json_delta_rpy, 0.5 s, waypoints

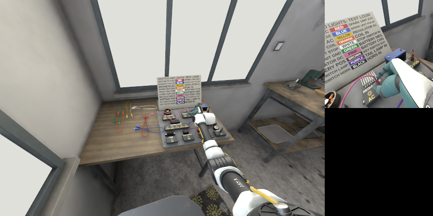R 667 -412 70, 64 45 -63, 59 -81 3, 8, tips 16 31 124, 15 63 126, 7 44 71, -10 41 63, -21 39 57. Base. Camera 77 -10 666, 74 -20 -64, -25 -97 1

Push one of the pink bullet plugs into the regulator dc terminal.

{"arm": {"position": {"x": -7.9, "y": 0.8, "z": -11.4}, "rotation": {"roll": 0.5, "pitch": 2.0, "yaw": -0.1}, "grip": 0.10, "thumb": {"thumb_x": -0.8, "thumb_y": -0.7, "thumb_z": -0.1}, "index": {"index_x": -0.5, "index_y": 0.7, "index_z": -0.1}, "middle": {"middle_x": 0.0, "middle_y": 0.0, "middle_z": 2.4}, "ring": {"ring_x": 0.0, "ring_y": -1.0, "ring_z": 2.4}, "little": {"little_x": -0.3, "little_y": 0.0, "little_z": 2.4}}}
